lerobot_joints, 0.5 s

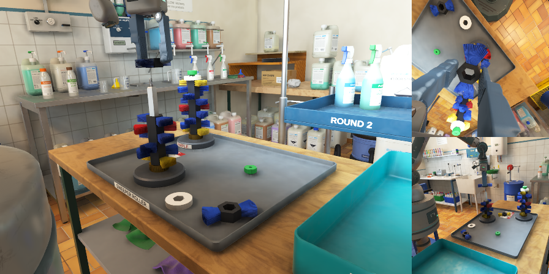R joints -12 28 98 0 53 4, 574 111 303, 1 1 -100, -13 99 0, 45. Torso joints 275. Camera 15 -298 303, 87 41 -28, 41 -91 -4
{"j1.pos": -11.5, "j2.pos": 27.8, "j3.pos": 98.3, "j4.pos": 0.3, "j5.pos": 53.3, "j6.pos": 3.7, "grip.pos": 50, "t1.pos": 275.4}

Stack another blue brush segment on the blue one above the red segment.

{"j1.pos": -12.6, "j2.pos": 31.2, "j3.pos": 100.4, "j4.pos": 0.7, "j5.pos": 47.9, "j6.pos": 4.3, "grip.pos": 39, "t1.pos": 275.4}
